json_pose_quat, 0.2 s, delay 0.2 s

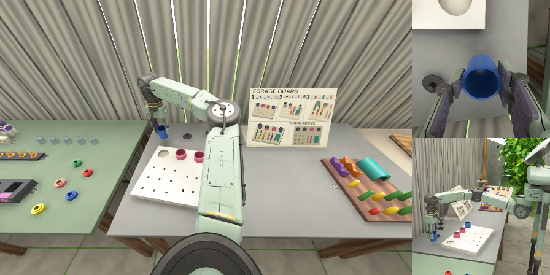R 811 228 83, 1 0 -100, 18 98 0, 48. Base. Head 0 42. Camera 239 0 554, 74 0 -67, 0 -100 0
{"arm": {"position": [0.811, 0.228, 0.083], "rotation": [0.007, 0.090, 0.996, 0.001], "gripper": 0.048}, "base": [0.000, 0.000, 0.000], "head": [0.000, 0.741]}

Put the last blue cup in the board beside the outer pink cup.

{"arm": {"position": [0.727, 0.214, 0.094], "rotation": [0.001, 0.090, 0.996, 0.000], "gripper": 0.039}, "head": [0.002, 0.741]}
